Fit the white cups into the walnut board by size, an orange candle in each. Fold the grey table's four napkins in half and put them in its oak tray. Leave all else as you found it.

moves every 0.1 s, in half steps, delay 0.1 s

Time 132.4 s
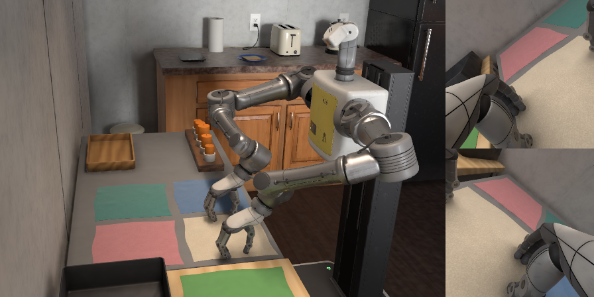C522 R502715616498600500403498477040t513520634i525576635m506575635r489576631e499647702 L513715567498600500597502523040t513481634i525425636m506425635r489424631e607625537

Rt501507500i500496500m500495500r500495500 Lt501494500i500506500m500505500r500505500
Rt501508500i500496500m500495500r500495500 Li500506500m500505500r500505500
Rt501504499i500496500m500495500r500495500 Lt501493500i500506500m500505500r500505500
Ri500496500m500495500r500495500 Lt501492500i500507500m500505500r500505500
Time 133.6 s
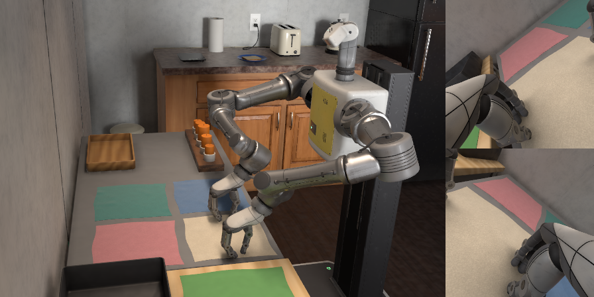C522 R502715616498600500403498477022t514520634i525559636m506556636r489557632e499647702 L513715567498600500597502523015t515471636i525437636m506444636r489443632e607625537

Ri500495500 Lt502486499
Ri500494499 Lt503481495i499506498m500503498
Rt502517498i499494498m500497498 Lt504467489i498514495m500506496
Rt503531493i497488495m500493496 Lt505459482i497520492m499509495
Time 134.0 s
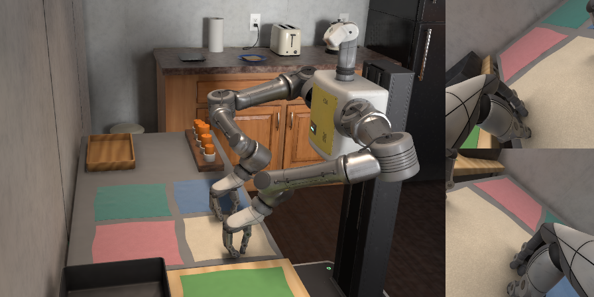C522 R502715616498600500403498477017t513520634i525553635m506552636r489552632e499647702 L513715567499600500597501523006t516466636i525438635m506450635r489449632e607624537

Rt505544486i495483492m499489494 Lt504467483i497516493m499509495
Rt504535486 Lt503471484
Rt503529488i496487493m499495497 Lt503473486
Rt503529488 Lt503473486i501518492
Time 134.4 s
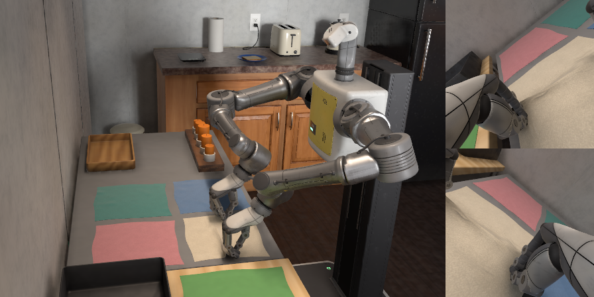C522 R502716616498600500403498477000t517538632i523546633m507545632r489552632e499647702 L512716567498600500597502523000t518451632i520442634m505456632r489449631e606625537

Rt503528488 Lt503473485
Rt503529487 Lt503473485
Rt503528487 Lt503473485
Rt503528487 Lt503473485
Rt503528488 Lt503473486
Rt503528488 Lt503473486
Rt503528487 Lt503473486
Rt503528487 Lt503473486
R500500502t503528487 Lt503473486
Rt503528487 Lt503473485
Rt503528487 Lt503473485
Rt503528487 Lt503473485
Rt503528487 Lt503473486
Rt503528487 Lt503473486
Rt503528487 Lt503473486
Rt503528487 Lt503473486
Rt503528487 Lt503473486
Rt503528487 Lt503473485
Rt503528487 Lt503473485
Rt503528487 Lt503473485
Rt503528487 Lt503473486
Rt502526489i496486493m499496498r500501500 Lt502475487i503518492m501502499r500498500
Rt500513495i500501500m500507501r499510501 Lt500491495i504508496m501490502r499489501
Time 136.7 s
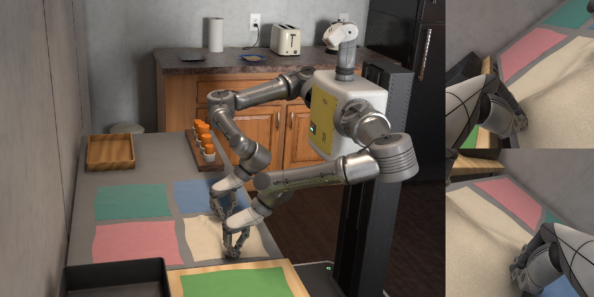C522 R502716616497600500403497478000t517540632i524548633m507546633r489552632e499647702 L513716567498600500597502523000t518451632i518442635m505456631r489450631e607625537

Rt497491501i503520503m501528505r499523501 Lt496517502i503488501m500469507r500478501
Rt496478502i502530502m501534502r500525500 Lt495529502i501479501m501467504r500468501
Rt496475502i502533501m500526501r500523499 Lt495530502i501478501m501469503r500478499
Rt497484501i499527499m499521499r500513499 L500502502t496522501i501479500m500478500r500488499
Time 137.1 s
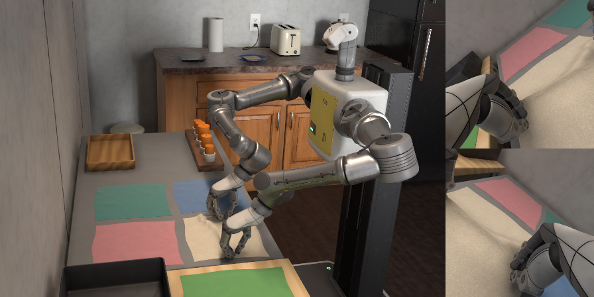C522 R502716616497600500403497477015t516533633i525560635m507567635r488572633e499647702 L513716567498600500597502523012t516463633i524433635m506435635r489428633e607625537

Rt498487501i498517498m499509500r500506499 Lt497517500i501486499m500485499r500497499
Rt498487500i499504499m500503500 Lt497515500i500489500m500489499
Rt498486501i500498501 Lt498515500i500493500m500493500
Rt498486500m500498500 Lm500494500
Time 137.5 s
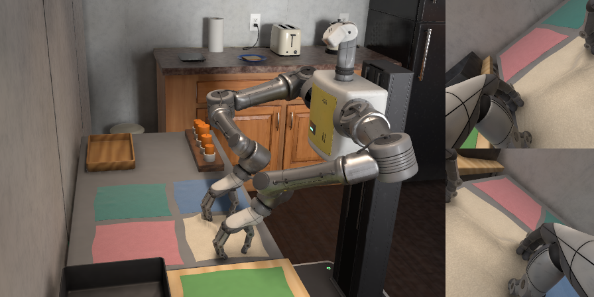C522 R502715616497600500403497478048t514524633i524588634m506586635r488584631e499647702 L512716567498600500597502523051t514479633i525412635m507412634r489416632e606625537

Rt498488501i500497501 Lt500496501i500504501m500500501r500501500
Rt498489500 Lt501482499i500511500m500506500
Rt499497501r500498500 Lt503470494i499517498m500511499
Rt500506500i500497500m500498500r500495500 Lt503465490i499518497m500511498
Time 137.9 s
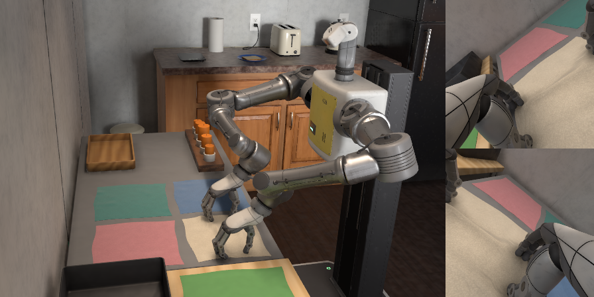C522 R502715616497600500403497478051t513517633i524584636m506584635r488584631e499647702 L513715567498600500597502523052t514480634i525413635m507410635r489416632e607625537

Rt501511499i500495499 Lt501480494m500508499r500503500
Rt501509499 Lt498499501i500504500r500506500
Rt500507500i500498500m500498500r500498500 Lt497509505i500499501m500502501r500507500
Rt500505500r500497500 Lt497511505i500497501r500506500
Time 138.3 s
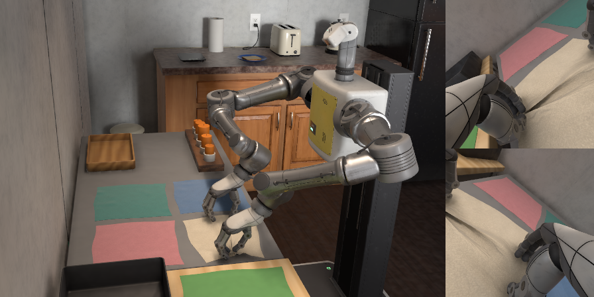C522 R502715616498600500403498477045t514520633i524579635m506582635r488580631e499647702 L513716567498600500597502523009t519451627i524429633m507422633r489419632e607625537

Rt500503500i500501500 Lt498508503i500497501m500501501r500504500
Rt500503500r500498500 Lt498506502i501497501r500503500
Lt499505502m500500501
Rt500503500 Li501497501
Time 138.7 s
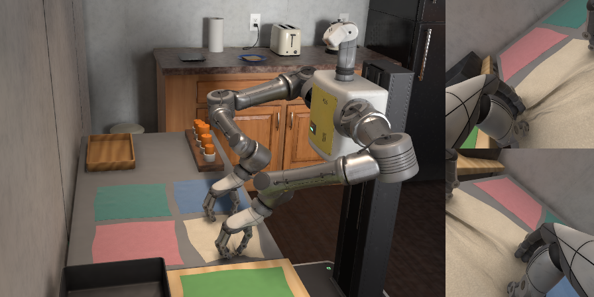C522 R502715616498600500403498477045t514520634i524580635m506581635r489577631e499647702 L513716567497600500597503523022t517462632i524426634m507422634r489426632e607625537

Rt500502500 Lt499504502i500498501
Rt500499500i500502500m500501500r500506500 Lr500501500
Rt500498500i500504500m500503500r500508500 L502500502t499505501
L500496502500500498500t499504501m500501500r500502500
Rt500498500 L500492502501500494500
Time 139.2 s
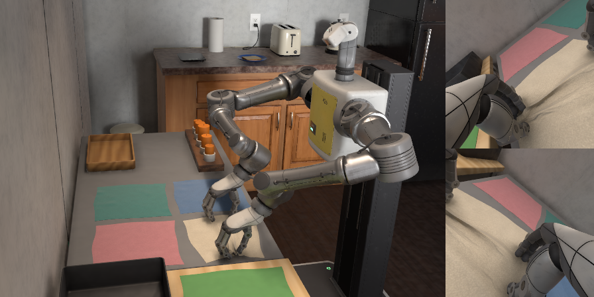C522 R502715616498600500403498478048t513519634i525583635m506583635r488583631e499647702 L513715567498600500597502523024t516463633i525425635m507422635r489428631e607625537

L500486500502500491500
L500482502502500491500t499505500i500503500m500503500r500497500
Rt500498501i500500501 L500484502500500492500t498509500i500499500m500500501r500494500
L498486502501500494500t498512500i500495500m500496500r500491500
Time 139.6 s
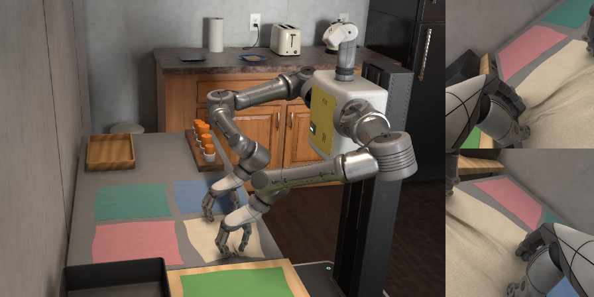C522 R502715616498600500403498478050t513518634i525584635m506584635r488584631e499647702 L513713567504600501597496523027t515468634i525425635m507424635r489427631e606624537

L500492502t498512500i500491500m500492500r500490500
hold
hold
hold
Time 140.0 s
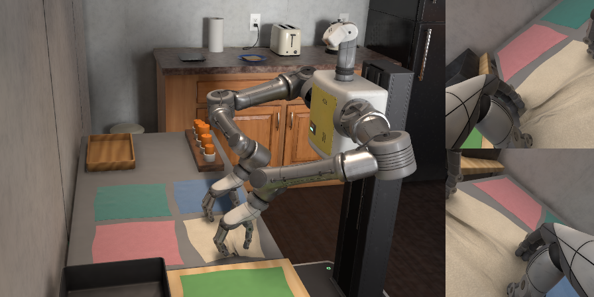C522 R502715616498600500403498478049t513519634i524584636m506584635r488584631e499647702 L513712567506600501597494523048t513481634i525417635m507417635r489416632e605623537

Li500499500m500499500r500499500
Lt499504500i500496500m500496500r500496500
Rt500497500 Lt499507500i500493500m500492500r500492500
Lt498510500i500490500m500490500r500490500
Lt498511500i500489500m500489500r500489500
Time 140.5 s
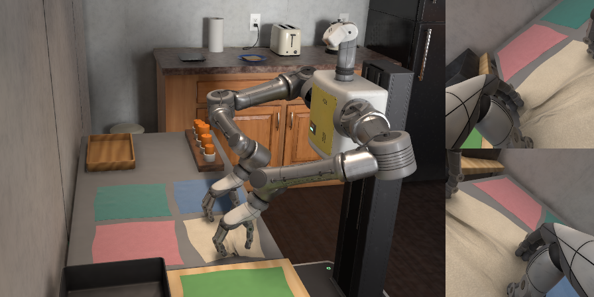C522 R502715616498600500403498478049t513518634i524584636m506584635r488584631e499647702 L513712567506600502597494523056t513485634i525413635m507413635r489412632e605623537

Lt498511500i500489500m500489500r500489500
Lt498511500i500489500m500489500r500489500
Lt498511499i500489500m500489500r500489500
hold
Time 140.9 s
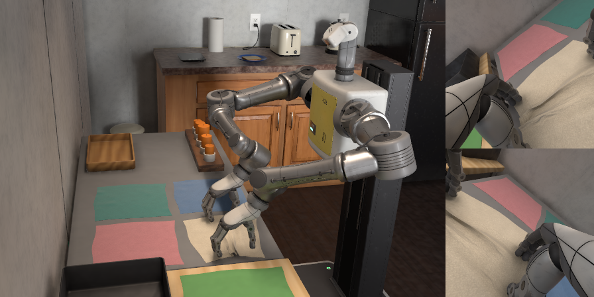C522 R502715616498600500403498478050t513518634i524584636m506584635r488584631e499647702 L513712567506600502597494523088t510501634i525396636m507397635r488396632e605623537

hold
Rt499497501 Lt500501500
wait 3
Rt499496500 L500500502
L500502502
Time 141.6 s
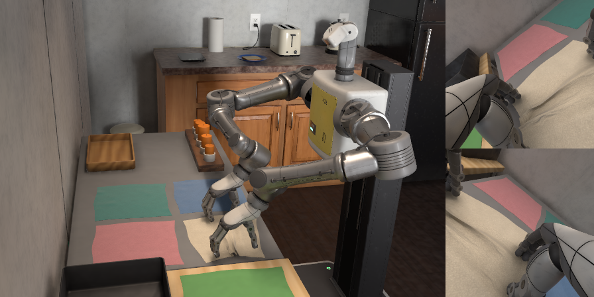C522 R502715616498600500403498478049t513518635i524584636m506584635r488584631e499647702 L513712567506600501597494523099t509506634i525391636m507391635r488391632e605623537

L500506502
L502508502
L502508502
L500508502
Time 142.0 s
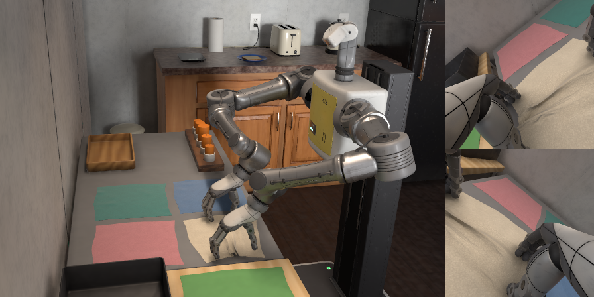C522 R502715616498600500403498478050t513518634i524584636m506584635r488584631e499647702 L513714567506600502597494523099t509506634i525391636m507391635r488391632e605624537

L500506502
hold
L502502502
Rt499496500
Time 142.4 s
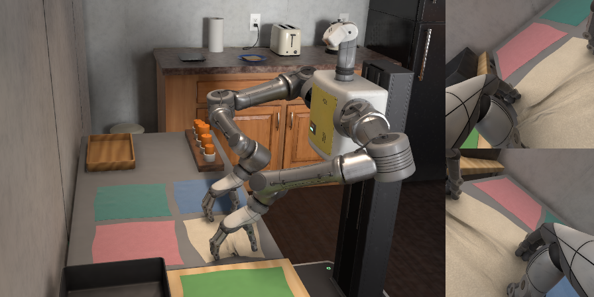C522 R502715616498600500403498478050t513518634i524584636m506584635r488584631e499647702 L512715567505600501597495523099t509506634i525391636m507392635r488391632e605625537

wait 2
L500502502
L498502502
L496502503m499499501
Rt499495500 L493502503
L490502502
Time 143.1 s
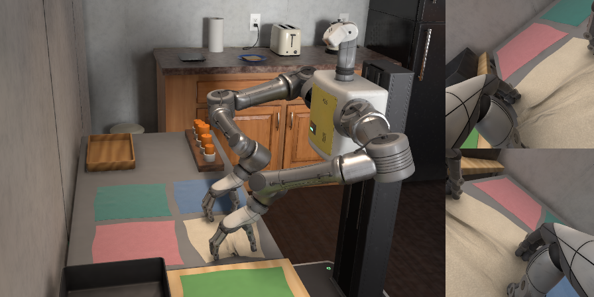C522 R502715616497600500403498478050t513518634i524584636m506584635r488584631e499647702 L512715567505600501597495523098t509506634i525391636m506394635r488391632e604625537

L488502502m500495500
L486502501m500492500
L486502501m501491500
L486502503m501490499
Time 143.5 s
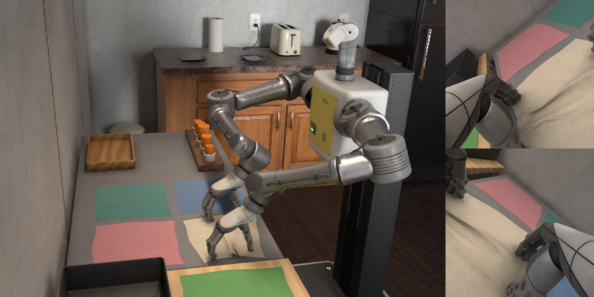C522 R502715616497600500403497478050t513518634i524584636m506584635r488584631e499647702 L510715567505600501597495523096t509506634i525391636m506397636r488391632e603626537

L486502503m501489499
L486502503m501489499
L488502502
L488502502
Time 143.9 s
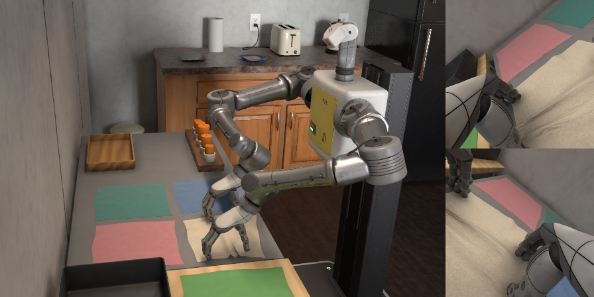C522 R502715616497600500403498478050t513518634i524584636m506584635r488584631e499647702 L506715567505600501597495523099t509506634i525391636m506391635r488391632e600627537

Rt499495501 L490502502
L492502501
hold
hold
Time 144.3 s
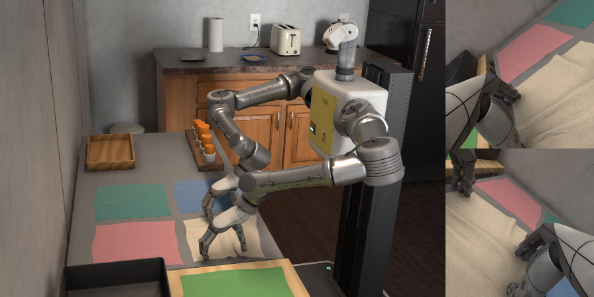C522 R502715616497600500403498478050t513518634i524584636m506584635r488584631e499647702 L505715567505600501597495523099t509506634i525391636m507391635r488391632e599628537

hold
L498498502m500494500
L501494504500502502500
L501492504
L503490504499500504500m500503500
L507492503499500504500m500506500
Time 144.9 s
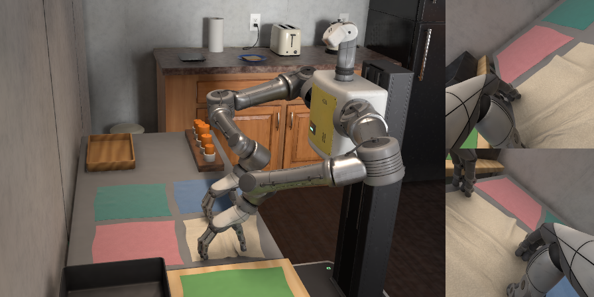C522 R502715616498600500403498478050t513518634i524584636m506584635r488584631e499647702 L504714567504600501597496522102t509506634i525391636m507385635r488391632e599627537

L513496504499500506500
L518498501498500509500
L521498502498500509500
Rt499495500 L519498503498500509500
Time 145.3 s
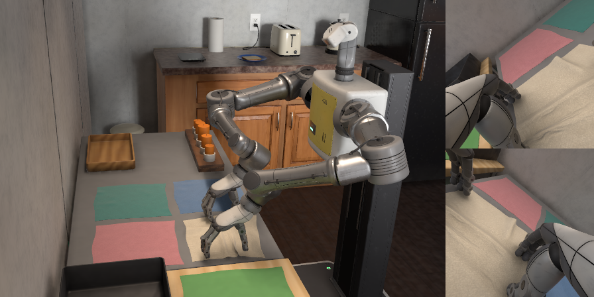C522 R502715616498600500403498478050t513518634i524584636m506584635r488584631e499647702 L506713567499600500597501522099t509506634i525391636m507391635r488391632e602626537

Rt499495500 L517498503
L511500502499500504500
L503502504
L501504504
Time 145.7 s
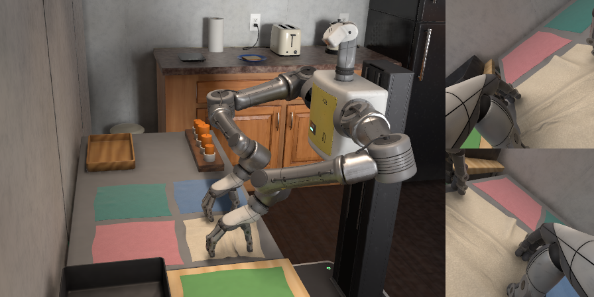C522 R502715616498600500403498478050t513518634i524584636m506584635r488584631e499647702 L509713567495600499597505522099t509506634i525391636m507391635r488391632e606625537

L500504502
L500504502
L502504502
hold
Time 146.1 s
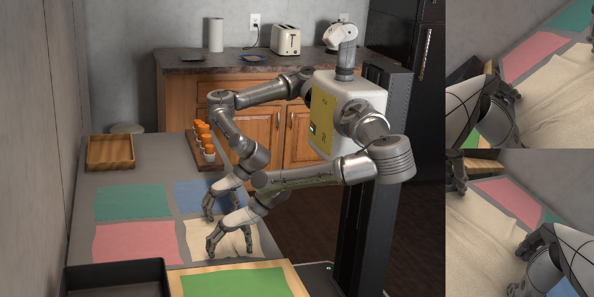C522 R502715616498600500403498478050t513518634i524584636m506584635r488584631e499647702 L509715567494600499597506522099t509506634i525391636m507391635r488391632e606626537

L505498503
L507498505
L509500504t500501500
L513498506
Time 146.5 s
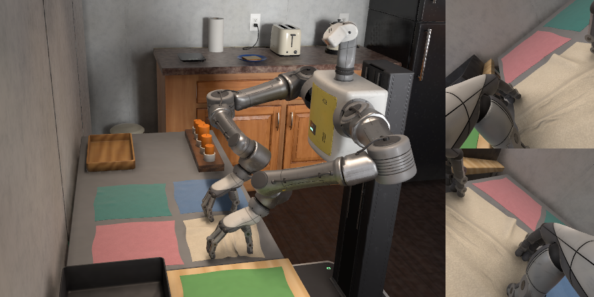C522 R502715616498600500403498478050t513518634i524584636m506584635r488584631e499647702 L510715567494600499597506522099t509506634i525391636m507391635r488391632e606626537

L516498507
L518500507
L515500505t500502500
L515500505
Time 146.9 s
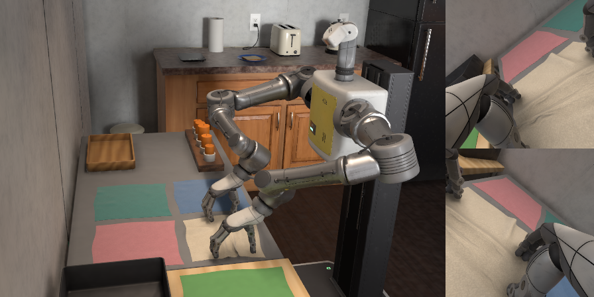C522 R502715616498600500403498478050t513518634i524584636m506584635r488584631e499647702 L512715568494600499597506522098t509505634i525391636m507391635r488391632e608625537

L516498507
Rt499496500 L518500507t500503499
L518500507
L517500505t500502499
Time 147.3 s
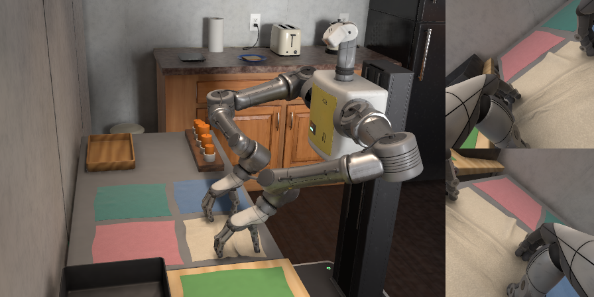C522 R502715616498600500403498478050t513518634i524584636m506584635r488584631e499647702 L515715569494600499597506522099t509506634i525391636m507391635r488391632e609624537

L515498505
L513498506t500503499
L511500506
L509498504t500501500
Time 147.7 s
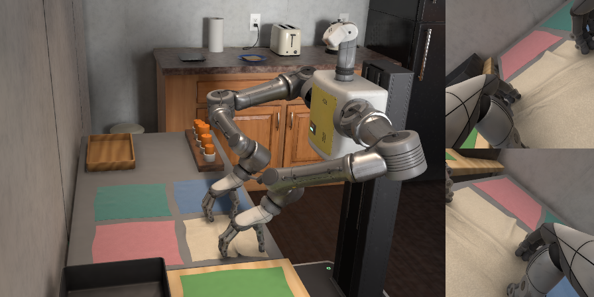C522 R502715616498600500403498478050t513518634i524584636m506584635r488584631e499647702 L518715569494600499597506522100t509507633i525391636m507391635r488391632e611623537

hold
Lt500499500
hold
Lt500498500
hold
L502500502
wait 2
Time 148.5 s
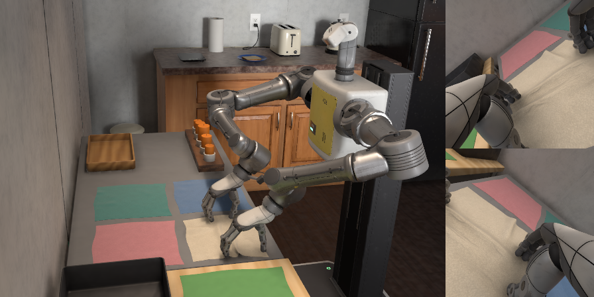C522 R502715616498600500403498478050t513518634i524584636m506584635r488584631e499647702 L519715570494600499597506522099t509506633i525391636m507391635r488391632e612623537

L502502502498500502500
L502502502499500504500
hold
L500502502t500500501
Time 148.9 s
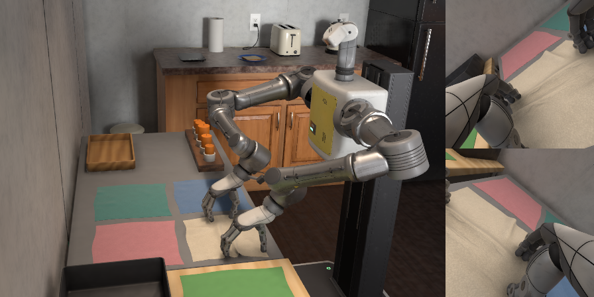C522 R502715616497600500403498478050t513518634i524584636m506584635r488584631e499647702 L520715570493600498597507522099t509506633i525391636m507391635r488391632e612623537

hold
hold
L505504503
Rt499495501 L507504503t500501500m500501500
